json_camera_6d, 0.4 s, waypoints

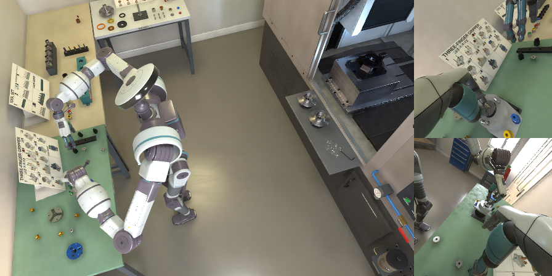R -870 6 1955, 5 54 84, 20 82 -53, 106, tips 21 -7 154, 30 117 157, 6 122 155. L -795 277 1838, 5 53 85, 97 18 -17, 0, tips 21 -43 153, 24 -70 155, 9 -55 79. Base. Camera 1805, -5 -53 -84
{"right": {"position": [-0.870, 0.006, 1.955], "rotation": [0.978, -0.196, 0.068, 0.202, 0.822, -0.533], "gripper": 0.106, "thumb": [0.021, -0.007, 0.154], "index": [0.030, 0.117, 0.157], "middle": [0.006, 0.122, 0.155]}, "left": {"position": [-0.795, 0.277, 1.838], "rotation": [0.241, -0.831, 0.502, 0.969, 0.180, -0.169], "gripper": 0.000, "thumb": [0.021, -0.043, 0.153], "index": [0.024, -0.070, 0.155], "middle": [0.009, -0.055, 0.079]}, "base": [0.000, 0.000, 0.000]}

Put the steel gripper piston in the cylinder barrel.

{"right": {"position": [-0.870, 0.006, 1.955], "rotation": [0.978, -0.196, 0.068, 0.202, 0.822, -0.533], "gripper": 0.106, "thumb": [0.021, -0.007, 0.154], "index": [0.030, 0.122, 0.155], "middle": [0.006, 0.122, 0.155]}, "left": {"position": [-0.795, 0.282, 1.846], "rotation": [0.244, -0.826, 0.508, 0.969, 0.187, -0.161], "gripper": 0.000, "thumb": [0.022, -0.051, 0.151], "index": [0.026, -0.063, 0.153], "middle": [0.009, -0.055, 0.079]}, "base": [0.000, 0.000, 0.000]}
